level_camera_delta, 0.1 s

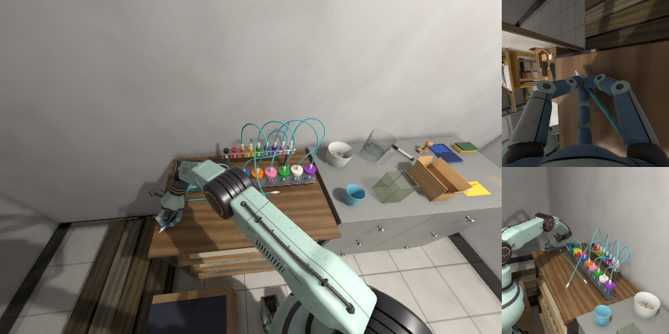R -364 725 293, -38 72 -58, 40 69 60, 6, tips 0 -13 146, 9 2 144, -9 2 144. Base. Head -6 50. Camera 1552, 0 77 64, 100 0 0

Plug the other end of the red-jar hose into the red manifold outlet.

R515472515506499494494t500495502i487498494m514497493 B500500500
